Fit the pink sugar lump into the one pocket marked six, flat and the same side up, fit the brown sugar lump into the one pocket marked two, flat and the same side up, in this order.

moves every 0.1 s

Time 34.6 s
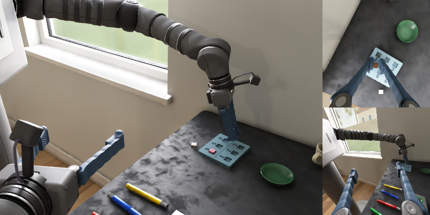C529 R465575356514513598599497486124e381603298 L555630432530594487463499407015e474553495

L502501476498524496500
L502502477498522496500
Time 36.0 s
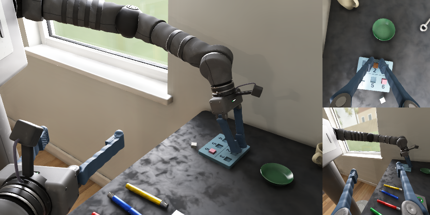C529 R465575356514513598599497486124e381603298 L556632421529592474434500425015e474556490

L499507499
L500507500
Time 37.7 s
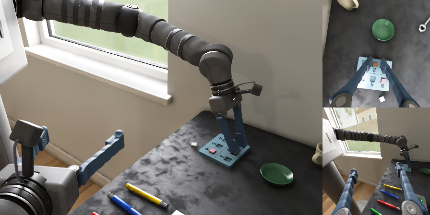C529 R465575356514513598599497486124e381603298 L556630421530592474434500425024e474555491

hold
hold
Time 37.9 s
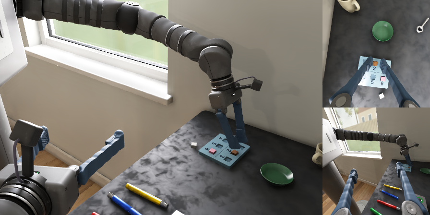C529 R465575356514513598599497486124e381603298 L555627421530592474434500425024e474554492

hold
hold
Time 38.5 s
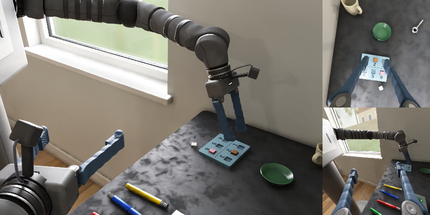C529 R465575356514513598599497486124e381603298 L552618424530592474434500425062e474549497

L483451515500500501530
L485458513
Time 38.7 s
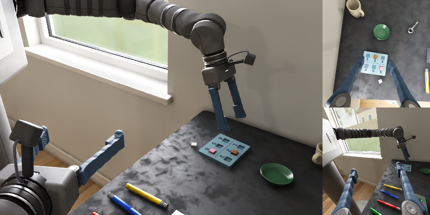C529 R465575356514513598599497486124e381603298 L550610426530592474434500425080e473545503

L489472509
L494485505
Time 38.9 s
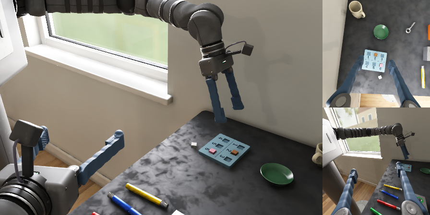C529 R465575356514513598599497486124e381603298 L548606428530592474434500425080e473541506

hold
hold
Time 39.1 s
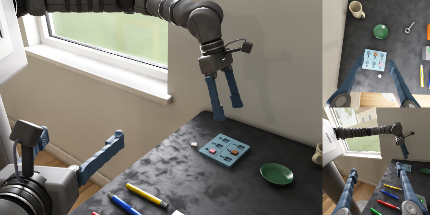C529 R465575356514513598599497486124e381603298 L548605428529592474434500425080e472540507

L500500500500500500500
hold
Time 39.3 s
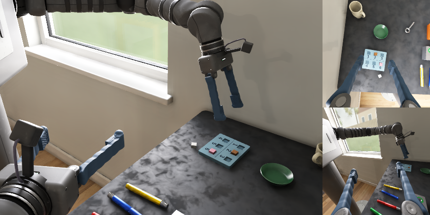C529 R465575356514513598599497486124e381603298 L548605428529592474434500425080e472540507

hold
hold
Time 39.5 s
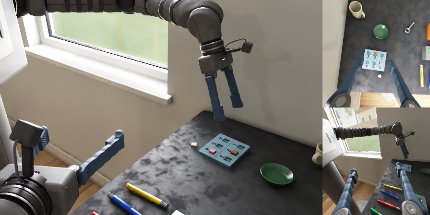C529 R465575356514513598599497486124e381603298 L548605428529592474434500425080e472540507

hold
hold
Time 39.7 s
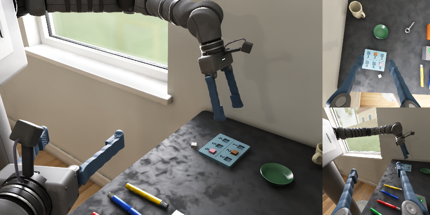C529 R465575356514513598599497486124e381603298 L548605428529592474434500425080e472540507

done
